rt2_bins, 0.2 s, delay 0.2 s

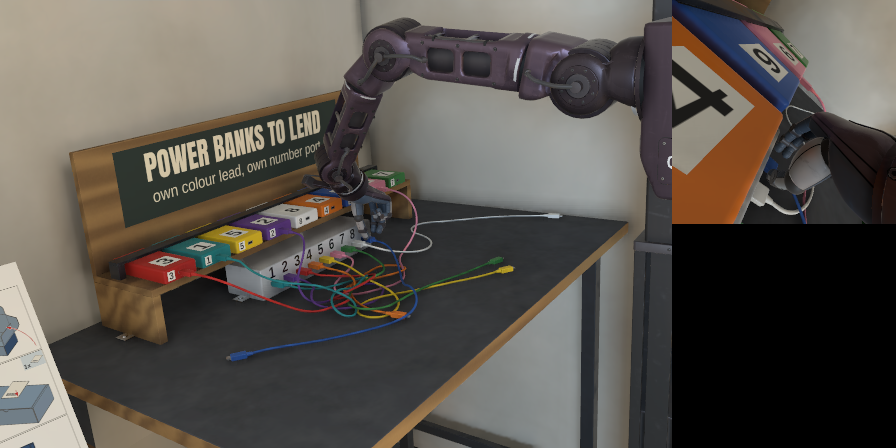R -69 -646 883, -9 0 -100, -99 6 9, 22, tips 12 22 104, 20 56 105, 6 57 105, -8 34 55, -18 33 49. Base. Camera 1081 158 1322, -76 -59 -29, -59 80 -9

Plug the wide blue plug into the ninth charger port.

0 129 147 154 127 122 128 183 128 128 128 128 128 128 128 128 128 128 128 128 128 127 128 128 128 128
